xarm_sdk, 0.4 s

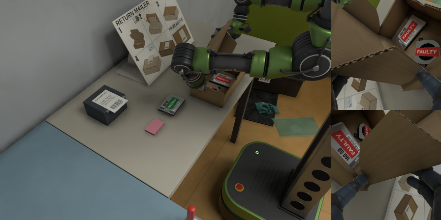R 440 -36 118, 18 88 -44, 37 36 86, 62, tips 0 -38 145, 12 42 147, -12 42 147. L 419 158 129, 20 -86 -46, -43 35 -83, 90, tips 0 51 146, 12 -57 146, -12 -56 147. Base. Camera 74 902 758, 40 -57 -72, -83 -55 -3
right.set_servo_cartesian([440.2, -35.7, 118.2, 117.2, -15.0, 160.8])
right.set_gripper_position(419)
right.move_thumb(0.0, -37.6, 145.4)
right.move_index(11.5, 41.9, 146.7)
right.move_middle(-11.5, 41.6, 146.6)
left.set_servo_cartesian([419.2, 158.2, 128.6, -119.0, -17.7, -157.3])
left.set_gripper_position(608)
left.move_thumb(0.0, 50.9, 145.9)
left.move_index(11.5, -57.0, 146.4)
left.move_middle(-11.5, -55.8, 147.0)
base.move(0.0, 0.0, 0.0)

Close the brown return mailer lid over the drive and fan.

right.set_servo_cartesian([440.9, -33.4, 112.0, 116.7, -15.1, 160.7])
right.set_gripper_position(587)
right.move_thumb(0.0, -63.2, 144.3)
right.move_index(11.5, 41.7, 146.7)
right.move_middle(-11.5, 41.8, 147.0)
left.set_servo_cartesian([419.5, 167.8, 139.6, -118.4, -17.6, -157.4])
left.set_gripper_position(662)
left.move_thumb(0.0, 57.8, 145.6)
left.move_index(11.5, -57.8, 146.5)
left.move_middle(-11.5, -57.8, 147.0)
base.move(0.1, 0.1, 0.0)
